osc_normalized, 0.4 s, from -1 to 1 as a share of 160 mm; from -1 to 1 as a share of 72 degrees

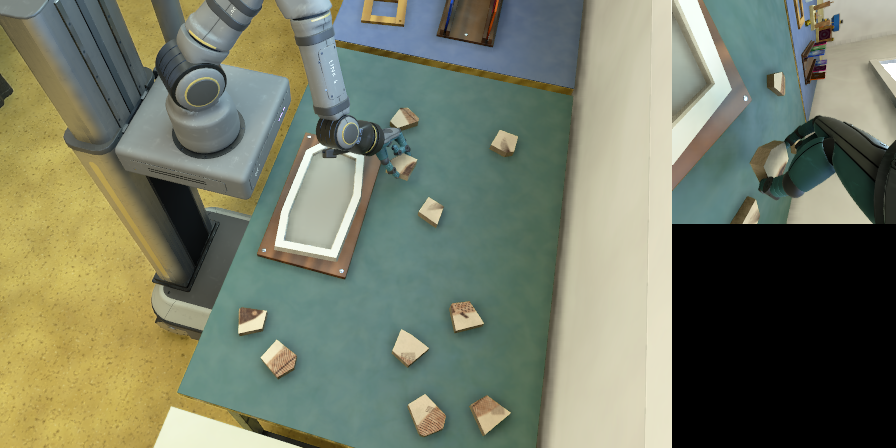R 461 72 67, 56 -14 -82, 23 97 0, 31, tips 13 9 105, 13 67 105, 5 38 53. Base. Camera 511 -628 1025, -13 47 -87, 96 27 0

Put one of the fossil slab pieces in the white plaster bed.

[-0.009, 0.001, 0.004, 0.000, -0.002, 0.000, 0.61, 0.000, 0.000, 0.000, 0.000, 0.000, 0.000, 0.000, 0.000, 0.000, -0.624, 0.007, -0.001]
